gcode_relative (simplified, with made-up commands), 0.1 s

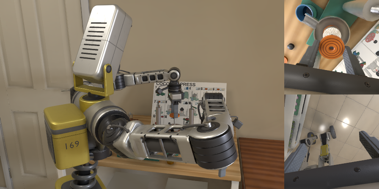R 330 -270 214, 0 0 -100, -7 -100 0, 110. L 528 262 170, 1 -1 -100, 35 94 0, 50. Base. Camera -223 -931 720, 41 86 -30, 90 -44 -3

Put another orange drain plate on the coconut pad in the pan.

T2 G91 G1 X0.1 Y0.0 Z-5.1 A0.0 B0.0 C0.0 S45.8
